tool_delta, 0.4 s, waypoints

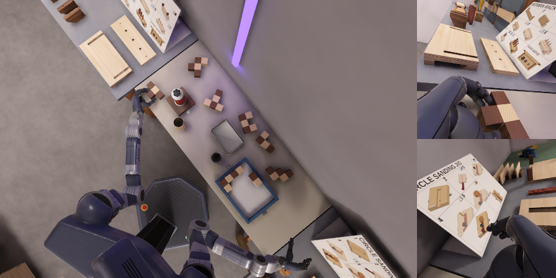R 419 1317 -389, 62 58 53, 65 0 -76, 96, tips 15 -12 123, 21 106 124, 4 106 125, -13 107 122, -28 104 102. L -306 1430 363, 59 58 57, 69 0 -72, 46, tips 15 -16 124, 24 -77 126, 6 -77 125, -10 -40 66, -21 -40 59. Base. Camera 1457, 0 100 9, 100 0 0

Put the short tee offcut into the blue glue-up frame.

R500500500t500500500i500500500 L497500502500500500493t500495500i500505500m500505500r500500500l499500499 B500500500
